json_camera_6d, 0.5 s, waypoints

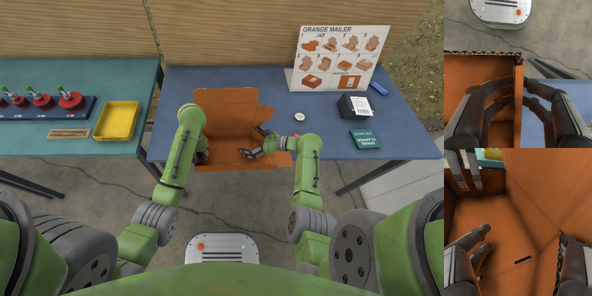R 108 -31 821, -80 -8 59, 33 -89 32, 90, tips 18 -53 147, 18 52 146, -18 53 147, -18 -54 146. L -108 34 786, -6 49 87, -100 0 -7, 4, tips 19 7 143, 18 -12 142, -18 -12 142, -18 8 141. Base. Head 0 60. Camera 1515, 0 -50 -87
{"right": {"position": [0.108, -0.031, 0.821], "rotation": [-0.496, -0.451, -0.742, 0.328, -0.889, 0.321], "gripper": 0.090, "thumb": [0.018, -0.053, 0.147], "index": [0.018, 0.052, 0.146], "middle": [-0.018, 0.053, 0.147], "ring": [-0.018, -0.054, 0.146]}, "left": {"position": [-0.108, 0.034, 0.786], "rotation": [0.037, 0.869, -0.493, -0.997, 0.002, -0.072], "gripper": 0.004, "thumb": [0.019, 0.007, 0.143], "index": [0.018, -0.012, 0.142], "middle": [-0.018, -0.012, 0.142], "ring": [-0.018, 0.008, 0.141]}, "base": [0.000, 0.000, 0.000], "head": [0.000, 1.048]}

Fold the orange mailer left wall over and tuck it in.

{"right": {"position": [0.106, -0.016, 0.831], "rotation": [-0.534, -0.407, -0.741, 0.299, -0.911, 0.285], "gripper": 0.075, "thumb": [0.018, -0.053, 0.146], "index": [0.018, 0.035, 0.148], "middle": [-0.018, 0.045, 0.147], "ring": [-0.018, -0.045, 0.148]}, "left": {"position": [-0.106, 0.034, 0.788], "rotation": [0.041, 0.867, -0.496, -0.966, -0.092, -0.240], "gripper": 0.000, "thumb": [0.019, -0.007, 0.134], "index": [0.018, 0.002, 0.136], "middle": [-0.018, 0.003, 0.135], "ring": [-0.018, -0.015, 0.128]}, "base": [0.000, 0.000, 0.000], "head": [0.002, 1.047]}
